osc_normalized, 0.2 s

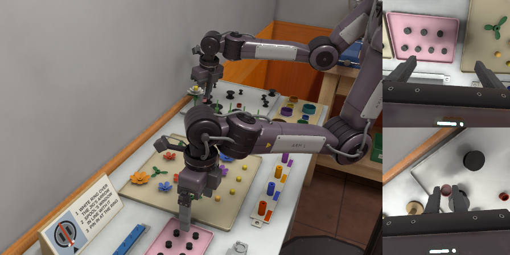R 613 -90 66, 9 -5 -99, -47 -88 0, 21. L 380 482 91, 0 0 -100, 0 -100 0, 110. Base. Camera 149 1059 662, 35 -79 -51, -90 -43 5

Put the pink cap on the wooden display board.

[-0.272, -0.051, 0.037, 0.001, -0.006, -0.110, 0.68, -0.002, 0.001, 0.001, 0.000, 0.000, 0.000, -1.00, 0.000, 0.000, 0.000]
